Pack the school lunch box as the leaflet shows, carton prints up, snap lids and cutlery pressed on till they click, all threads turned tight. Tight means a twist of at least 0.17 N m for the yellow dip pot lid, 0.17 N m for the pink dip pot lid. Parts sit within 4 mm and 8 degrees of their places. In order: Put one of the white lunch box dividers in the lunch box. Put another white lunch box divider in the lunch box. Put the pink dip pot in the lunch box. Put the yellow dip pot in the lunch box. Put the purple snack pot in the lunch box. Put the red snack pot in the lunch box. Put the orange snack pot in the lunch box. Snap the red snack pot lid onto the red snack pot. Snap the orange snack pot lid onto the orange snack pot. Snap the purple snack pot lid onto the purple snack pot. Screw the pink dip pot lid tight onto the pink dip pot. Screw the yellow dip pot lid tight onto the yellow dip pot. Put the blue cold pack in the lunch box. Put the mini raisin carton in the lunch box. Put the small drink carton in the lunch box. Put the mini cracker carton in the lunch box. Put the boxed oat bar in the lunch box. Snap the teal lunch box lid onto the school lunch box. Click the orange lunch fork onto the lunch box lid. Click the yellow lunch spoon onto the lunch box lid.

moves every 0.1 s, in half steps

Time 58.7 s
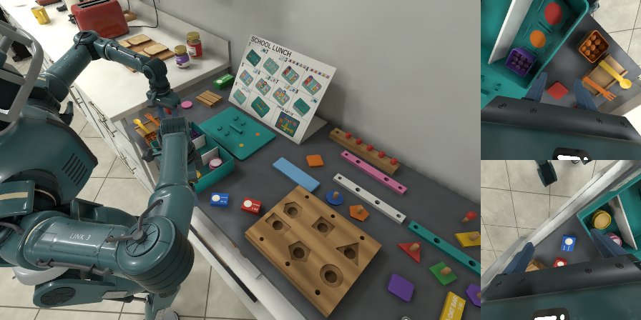C548 R462651365500600500470500595110e472588292 L425660453500600500407500537052e358600486

B513462576
B513463576
B512464574
B511465571
B511467567
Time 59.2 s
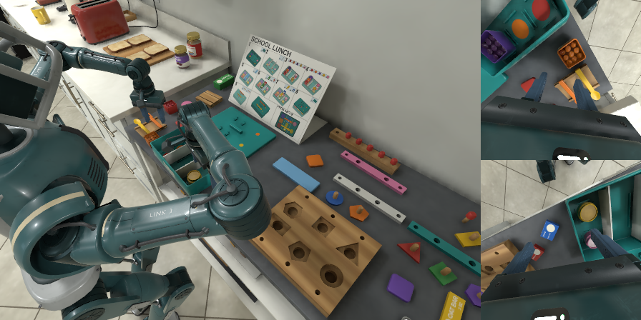C548 R471651379500600500444500583110e501588311 L411660453500600500400500510052e337600467

B510469563
B509472557
B508475552
B507478544
B506481538
